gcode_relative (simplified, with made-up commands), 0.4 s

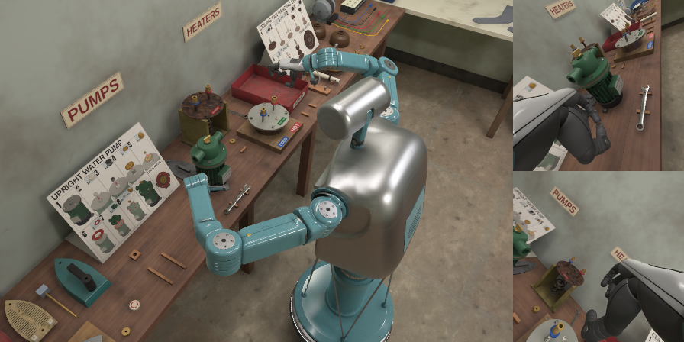R 540 -268 334, 42 9 -90, 89 19 43, 32, tips 16 14 109, 16 80 109, 6 43 75. L 524 236 152, -9 -10 -99, -76 65 0, 3, tips 18 -34 106, 19 -58 108, 7 -45 62. Base. Camera -140 953 1347, 36 -57 -74, -84 -54 0

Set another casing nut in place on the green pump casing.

T1 G91 G1 X0.0 Y0.0 Z0.0 A0.0 B0.0 C0.0 S32.6
T2 G91 G1 X22.4 Y-46.2 Z94.6 A0.3 B0.0 C-11.3 S0.0
